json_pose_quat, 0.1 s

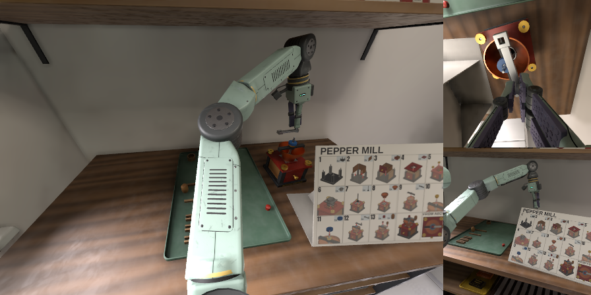R 790 -254 249, 0 -23 -97, 100 4 -1, 7. Base. Camera 245 5 496, 82 5 -57, 6 -100 0
{"arm": {"position": [0.790, -0.254, 0.249], "rotation": [0.081, 0.689, 0.715, -0.086], "gripper": 0.007}, "base": [0.000, 0.000, 0.000]}

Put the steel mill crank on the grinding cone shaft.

{"arm": {"position": [0.797, -0.301, 0.246], "rotation": [0.085, 0.690, 0.714, -0.083], "gripper": 0.000}}
